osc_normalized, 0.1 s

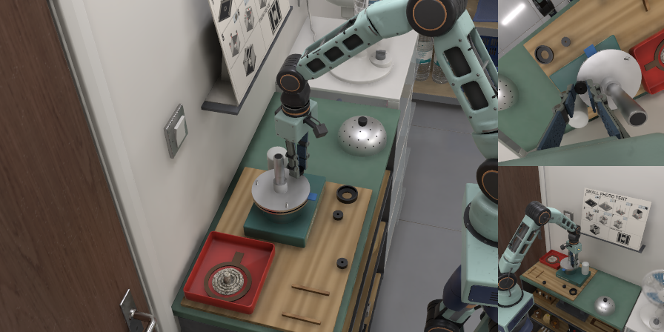R 489 -158 1013, 0 0 -100, 39 92 0, 25. Base. Camera 257 1007 2188, 21 -68 -70, -97 -22 -8

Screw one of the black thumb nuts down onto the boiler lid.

[0.000, 0.000, -0.010, 0.000, 0.000, 0.000, 0.99, 0.000, 0.000, 0.000]
